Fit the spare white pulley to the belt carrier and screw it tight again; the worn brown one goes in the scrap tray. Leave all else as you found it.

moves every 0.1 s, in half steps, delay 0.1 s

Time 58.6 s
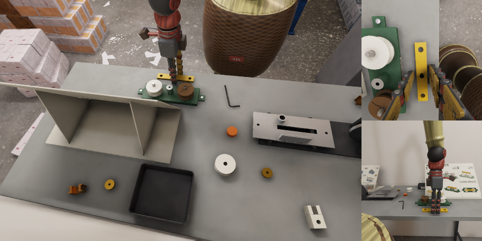C560 R486634376500600500519500598035e522471410

R501452501500500500539
R501432501
R504424499
R511428477
R523444453
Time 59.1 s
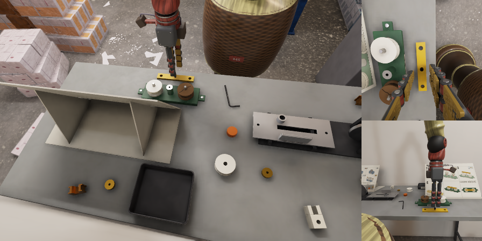C560 R486623376499600500519501598035e529464417

R532468430
R534490422
R533512426
R530530440
R518546467
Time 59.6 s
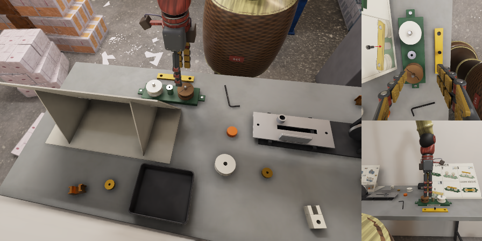C560 R494615359499600500519500598072e534463411

R507552490
R500546503
R500534503
R500518503
hold
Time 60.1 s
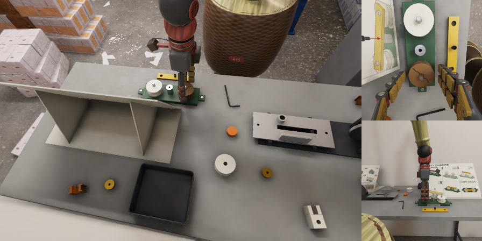C560 R496626354500600500519500598074e530470402

hold
hold
R501496501500500500460
R501496501500500500460
R501498501500500500460
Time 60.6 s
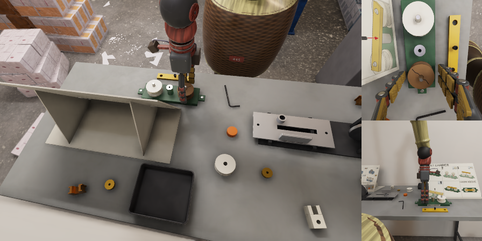C560 R496628354500600500519500598074e529471402

hold
R501496501500500500460
R500496500500500500460
R500496503500500500460
R500496503500500500490
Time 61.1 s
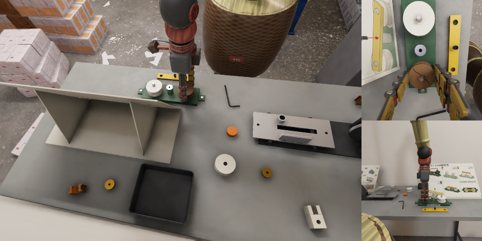C560 R496628354500600500519500598053e529471402

R501498504500500500490
R501498504500500500490
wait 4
R501480504
R501462504
R501450504
